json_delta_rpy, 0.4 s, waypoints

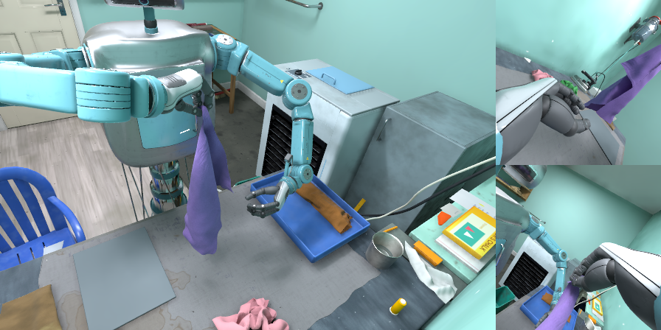R 459 -40 519, -28 48 -83, -17 83 53, 0, tips 11 46 123, 20 49 124, 4 55 127. L 472 124 167, -38 -92 -11, -93 38 6, 21, tips 15 -29 124, 21 -65 125, 4 -65 125. Base. Camera 945 -253 814, -62 46 -64, 53 84 9

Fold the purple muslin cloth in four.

{"right": {"position": {"x": -0.2, "y": 0.4, "z": -0.2}, "rotation": {"roll": 0.0, "pitch": 0.0, "yaw": 2.7}, "thumb": {"thumb_x": 6.9, "thumb_y": 20.1, "thumb_z": -8.8}, "index": {"index_x": -0.1, "index_y": -12.2, "index_z": -5.9}, "middle": {"middle_x": 0.7, "middle_y": -10.4, "middle_z": -5.3}}, "left": {"position": {"x": 7.6, "y": -21.0, "z": -6.4}, "rotation": {"roll": -6.4, "pitch": 5.0, "yaw": -0.4}, "grip": 0.23, "thumb": {"thumb_x": 0.1, "thumb_y": 1.0, "thumb_z": 0.2}, "index": {"index_x": 0.0, "index_y": 0.1, "index_z": 0.1}, "middle": {"middle_x": 0.2, "middle_y": 1.0, "middle_z": -0.7}}, "base": {"forward": 0.4, "left": 0.1, "turn_left": 0.0}}
